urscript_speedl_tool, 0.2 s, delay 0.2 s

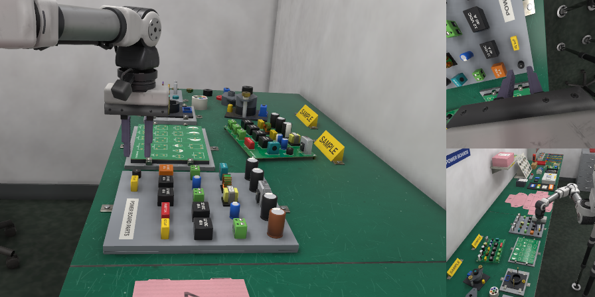R -142 286 756, 0 100 1, -99 0 -11, 26. Base. Camera 342, 2 34 94, 100 -7 0

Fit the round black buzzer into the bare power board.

speedl(in_tool([0.001, 0.001, 0.061, -0.01, 0.02, -0.02]), a=5)
rq_move(194)
set_base([0.000, 0.000, 0.00])
